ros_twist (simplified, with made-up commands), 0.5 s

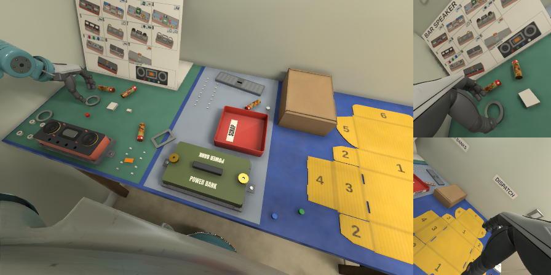R 314 -453 313, 0 0 -100, 100 0 0, 96, tips 15 -12 123, 21 106 124, 4 106 125. L 470 574 43, 0 -4 -100, -96 -27 1, 51, tips 15 -15 124, 24 -81 125, 6 -80 125. Base. Head 18 57. Camera 158 22 470, 52 17 -84, 31 -95 0

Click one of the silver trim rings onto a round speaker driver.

right_twist: {linear: {x: 0.000, y: 0.000, z: 0.000}, angular: {x: 0.00, y: 0.00, z: 0.00}}
right_gripper: {position: 0.096}
right_thumb: {thumb_x: 0.000, thumb_y: 0.000, thumb_z: 0.000}
right_index: {index_x: 0.000, index_y: 0.000, index_z: 0.000}
right_middle: {middle_x: 0.000, middle_y: 0.000, middle_z: 0.000}
left_twist: {linear: {x: -0.001, y: 0.002, z: -0.018}, angular: {x: 0.00, y: 0.00, z: 0.00}}
left_gripper: {position: 0.055}
left_thumb: {thumb_x: 0.000, thumb_y: 0.000, thumb_z: 0.000}
left_index: {index_x: 0.000, index_y: 0.000, index_z: 0.000}
left_middle: {middle_x: 0.000, middle_y: 0.000, middle_z: 0.000}
cmd_vel: {linear: {x: 0.000, y: 0.000}, angular: {z: 0.000}}
head: {pan: 0.00, tilt: 0.00}
